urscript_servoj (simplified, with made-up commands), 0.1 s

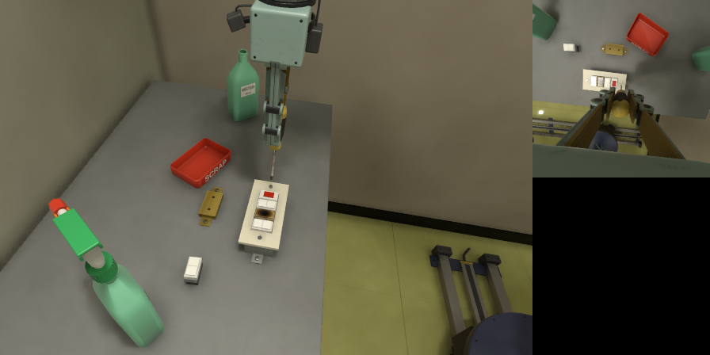R joints 11 54 76 0 50 170, 951 -184 236, 0 1 -100, -2 -100 -1, 31. Torso joints 205. Base. Camera 903 312 631, 8 -67 -74, -98 -17 5
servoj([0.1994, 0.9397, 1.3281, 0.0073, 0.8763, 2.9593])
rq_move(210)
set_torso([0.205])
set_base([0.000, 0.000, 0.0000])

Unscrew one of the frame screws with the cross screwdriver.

servoj([0.1995, 0.9535, 1.3359, 0.0072, 0.8541, 2.9583])
rq_move(255)
